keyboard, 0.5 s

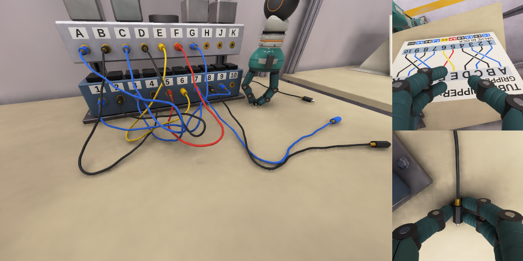R 197 181 434, 0 100 0, 98 0 -20, 10, tips 0 -14 146, 12 14 147, -12 13 147. L -480 -163 -97, -1 100 -2, -100 -1 -4, 27, tips 0 22 146, 12 -21 147, -12 -21 147. Base. Head -20 35. Camera 198, 0 58 82, 100 0 0

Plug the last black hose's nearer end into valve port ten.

R> x10 thumb 0 18 -9 index 0 -11 -6 middle 0 -12 -6
